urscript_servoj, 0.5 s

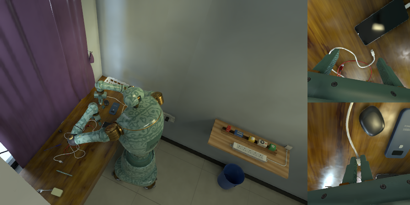R joints 74 -1 -55 63 107 -128 -38, 545 23 337, -16 17 -97, -69 -72 -1, 10. L joints 70 49 -63 129 120 -120 8, 387 170 366, -5 -13 -99, -95 30 1, 85. Torso joints 247. Base. Camera -570 743 2120, 35 -50 -80, -71 -69 12
servoj([1.2839, -0.0112, -0.9549, 1.1052, 1.8723, -2.2387, -0.6626]) # right
rq_move(233) # right
servoj([1.2149, 0.8505, -1.1079, 2.2583, 2.0977, -2.0992, 0.1475]) # left
rq_move(57) # left
set_torso([0.247])
set_base([0.000, 0.000, 0.0000])

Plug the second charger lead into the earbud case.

servoj([1.3472, 0.2304, -0.9092, 1.1935, 1.9687, -2.2213, -0.3701]) # right
rq_move(243) # right
servoj([1.2207, 0.6705, -1.0469, 1.9671, 2.1052, -2.0515, -0.0580]) # left
set_base([0.000, 0.000, -0.0001])
